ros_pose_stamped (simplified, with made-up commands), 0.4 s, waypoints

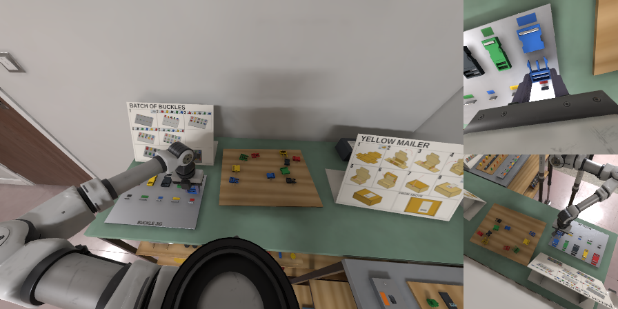R 598 159 43, -1 1 -100, -10 -100 -1, 37. Base. Camera 250 -2 630, 69 -1 -73, -2 -100 0
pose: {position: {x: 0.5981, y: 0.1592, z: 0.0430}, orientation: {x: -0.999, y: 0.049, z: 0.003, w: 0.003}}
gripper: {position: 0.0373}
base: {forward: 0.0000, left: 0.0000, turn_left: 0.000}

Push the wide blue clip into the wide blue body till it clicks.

pose: {position: {x: 0.6003, y: 0.1594, z: 0.0367}, orientation: {x: -0.999, y: 0.049, z: 0.003, w: 0.004}}
gripper: {position: 0.0273}
base: {forward: -0.0001, left: 0.0000, turn_left: 0.000}
